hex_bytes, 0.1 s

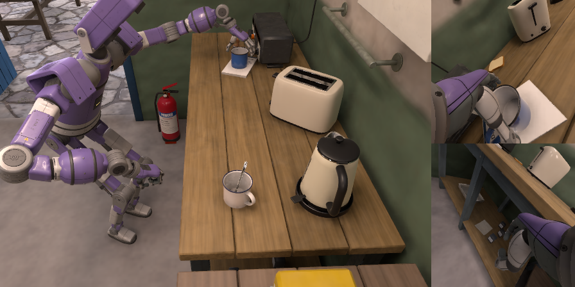R -265 943 831, 1 100 0, 85 -1 53, 11, tips 18 28 107, 18 66 108, 7 43 74, -10 40 66. L 116 740 1571, 0 100 0, -92 0 40, 96, tips 15 21 118, 21 -115 118, 4 -115 120, -12 -115 117. Camera 1691, -1 66 75, 100 2 0

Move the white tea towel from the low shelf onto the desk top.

800800800800800800E0F8008008008008008008008008008008008008038067E0800800800000800800800800800800800800800800800800
